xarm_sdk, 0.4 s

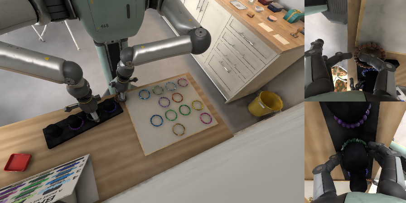R 405 -235 39, -2 -1 -100, -99 -14 2, 67, tips 0 -43 145, 23 38 146, 0 42 147, -23 78 145. L 322 -86 13, -10 -24 -97, 99 3 -11, 14, tips 0 17 128, 23 -82 143, 0 -14 130, -23 -82 143. Base. Camera 780 -141 713, -42 28 -86, 40 91 9
right.set_servo_cartesian([404.8, -235.1, 38.8, 178.7, -0.6, -81.7])
right.set_gripper_position(453)
right.move_thumb(0.0, -43.0, 144.9)
right.move_index(23.0, 38.3, 146.3)
right.move_middle(0.0, 41.9, 146.7)
right.move_ring(-23.0, 78.1, 145.0)
left.set_servo_cartesian([322.4, -86.2, 13.3, -173.7, 13.4, 93.2])
left.set_gripper_position(93)
left.move_thumb(0.0, 17.2, 128.3)
left.move_index(23.0, -82.0, 143.3)
left.move_middle(0.0, -14.3, 130.3)
left.move_ring(-23.0, -82.2, 142.8)
base.move(0.0, 0.0, 0.0)

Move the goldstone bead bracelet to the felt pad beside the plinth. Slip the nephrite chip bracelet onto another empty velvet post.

right.set_servo_cartesian([403.9, -234.8, 38.5, 178.8, -0.6, -81.7])
right.set_gripper_position(483)
right.move_thumb(0.0, -45.8, 144.9)
right.move_index(23.0, 41.3, 146.3)
right.move_middle(0.0, 44.8, 146.7)
right.move_ring(-23.0, 78.6, 144.9)
left.set_servo_cartesian([322.0, -85.9, 13.6, -173.7, 13.5, 93.2])
left.set_gripper_position(111)
left.move_thumb(0.0, 18.6, 129.0)
left.move_index(23.0, -101.8, 130.1)
left.move_middle(0.0, -15.9, 130.4)
left.move_ring(-23.0, -101.0, 130.0)
base.move(-0.1, -0.1, 0.0)
